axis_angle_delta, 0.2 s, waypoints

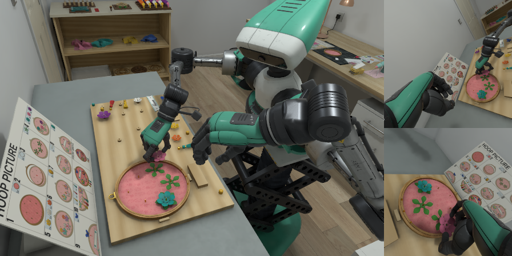R 520 92 882, 0 1 -100, 78 63 0, 24, tips 17 20 106, 16 74 107, 7 44 67, -10 41 60, -21 40 55. L 440 382 1157, 20 -16 -97, -77 59 -26, 12, tips 15 -33 125, 21 -60 125, 4 -60 126, -12 -61 122, -28 -63 109. Base. Camera 583 724 1504, -21 -76 -61, -97 22 6

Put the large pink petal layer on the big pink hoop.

right position: -1.6 4.8 -0.1; rotation: 0.68 -0.70 0.19 0.2; gripper: 0.9; thumb: 0.0 0.2 -0.1; index: 0.0 -0.3 -0.1; middle: 0.0 0.0 0.0; ring: -0.1 0.0 0.0; little: 0.0 0.0 0.0
left position: 0.0 0.0 0.0; gripper: 1.2; thumb: 0.0 0.0 0.0; index: 0.0 0.0 0.0; middle: 0.0 0.0 0.0; ring: 0.0 0.0 0.0; little: 0.0 0.0 0.0
base: 0.0 0.0 0.0
